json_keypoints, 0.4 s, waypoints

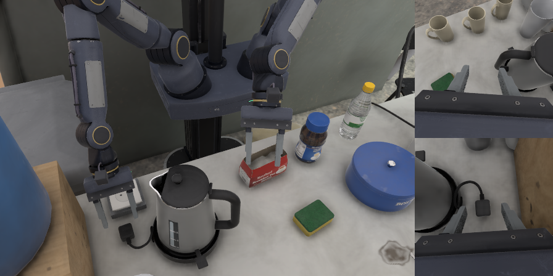R 478 -474 88, 54 0 -84, 0 -100 0, 64. L 554 -131 251, 60 -29 -74, -49 -87 -5, 54. Camera 951 -431 839, -63 26 -73, 37 93 1
{"right": {"points": [412.9, -473.3, 189.3, 478.1, -431.4, 88.5, 477.8, -515.7, 88.5]}, "left": {"points": [481.9, -95.5, 340.5, 535.9, -163.0, 249.4, 572.4, -98.6, 253.4]}}

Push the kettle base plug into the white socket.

{"right": {"points": [413.6, -472.9, 185.8, 479.2, -431.4, 85.0, 478.6, -515.7, 85.2]}, "left": {"points": [481.9, -95.6, 340.4, 535.9, -163.1, 249.3, 572.3, -98.7, 253.4]}}
